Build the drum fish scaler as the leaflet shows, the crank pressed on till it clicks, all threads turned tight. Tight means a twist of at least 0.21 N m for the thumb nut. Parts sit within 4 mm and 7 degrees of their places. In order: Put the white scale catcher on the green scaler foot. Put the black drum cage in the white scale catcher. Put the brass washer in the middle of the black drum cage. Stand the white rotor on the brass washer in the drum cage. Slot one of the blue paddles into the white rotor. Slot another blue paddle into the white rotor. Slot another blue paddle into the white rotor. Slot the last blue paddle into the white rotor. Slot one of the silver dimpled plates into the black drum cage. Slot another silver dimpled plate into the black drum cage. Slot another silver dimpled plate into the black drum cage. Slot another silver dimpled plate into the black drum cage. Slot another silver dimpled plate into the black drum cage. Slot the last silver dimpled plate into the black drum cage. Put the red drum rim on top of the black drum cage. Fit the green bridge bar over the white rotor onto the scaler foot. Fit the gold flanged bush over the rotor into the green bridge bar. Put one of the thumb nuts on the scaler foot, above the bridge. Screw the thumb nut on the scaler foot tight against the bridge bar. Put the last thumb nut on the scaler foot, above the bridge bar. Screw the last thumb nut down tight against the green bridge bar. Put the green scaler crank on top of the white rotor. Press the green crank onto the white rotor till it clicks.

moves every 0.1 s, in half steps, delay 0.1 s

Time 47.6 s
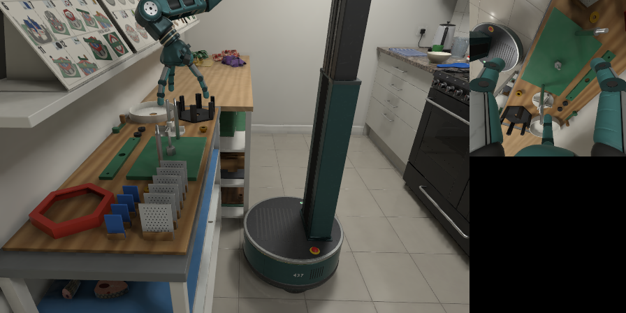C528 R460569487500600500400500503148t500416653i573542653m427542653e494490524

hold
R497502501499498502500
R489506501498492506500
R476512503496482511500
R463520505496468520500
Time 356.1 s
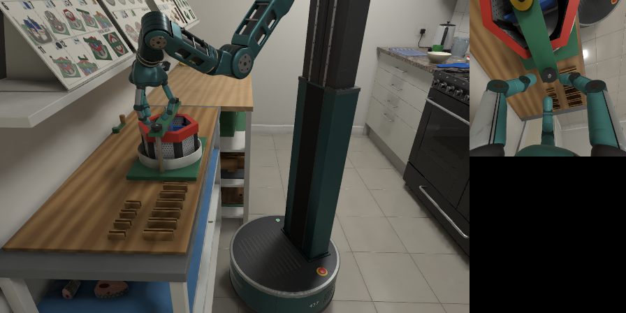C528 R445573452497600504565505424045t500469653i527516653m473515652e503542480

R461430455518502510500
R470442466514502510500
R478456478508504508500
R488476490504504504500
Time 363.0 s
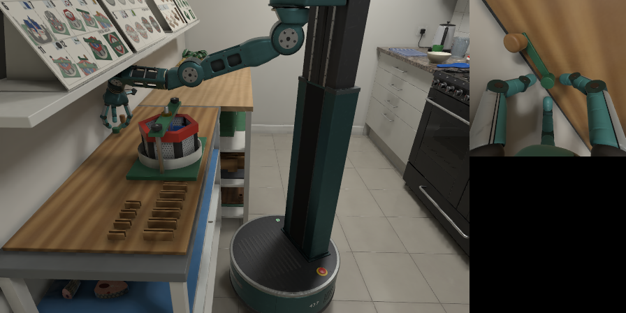C528 R382617544481598506545514412045t500469653i527516653m473515652e466559523

Ri492495500
hold
hold
hold
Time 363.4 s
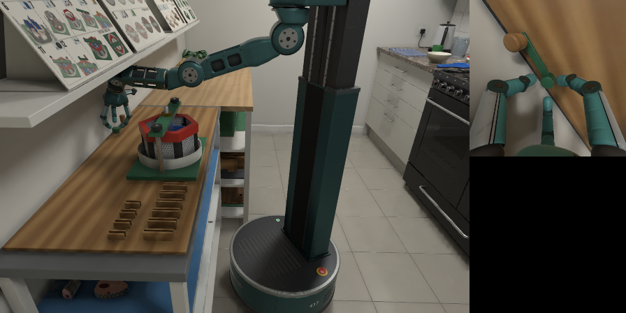C528 R382617544481598507545514412041t500469653i521512653m473515652e466559523

hold
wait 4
R500512500496498498500
R500522500492498498500
R498526502492500500500
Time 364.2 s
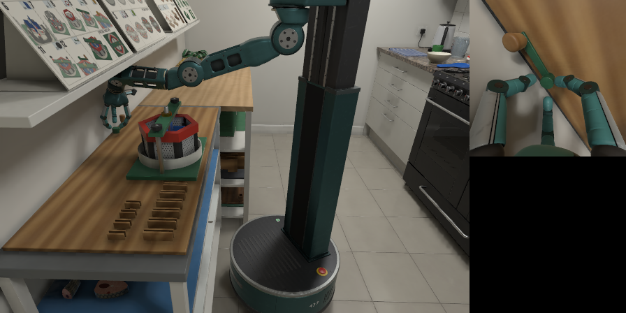C528 R382618544482598505545513412039t500469653i519511653m473515652e466559523

R500524502494500500500
R500514500496500500500
hold
R500500500
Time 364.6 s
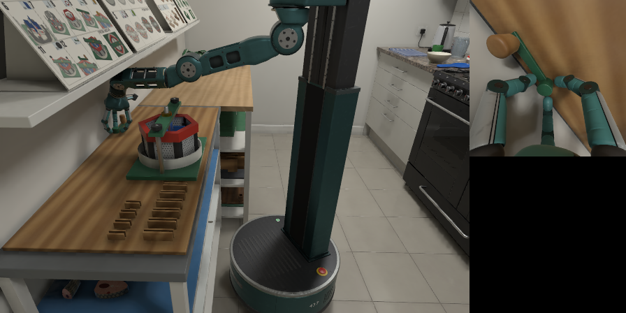C528 R381622544482598501545509411039t500469653i519511653m473515652e465555525

hold
Rt500504500i497498500m502499500
Rt500506500i495497500m504498500
hold
Rt500506500i495497500m504498501
